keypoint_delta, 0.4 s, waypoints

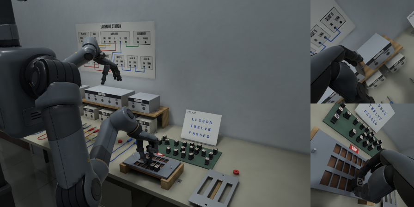R -36 512 824, 11 97 -22, 77 6 63, 6, tips 17 30 124, 25 61 125, 6 44 67, -13 41 59. L -249 262 1218, 0 100 0, -61 0 -79, 96, tips 17 13 122, 29 -106 123, 6 -107 125, -18 -107 121. Base. Camera 607, 0 31 95, 100 1 0

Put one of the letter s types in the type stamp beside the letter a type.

R501513501504501504494500496t501506499i500495498m500500500r500500500 L500500500 B500500500
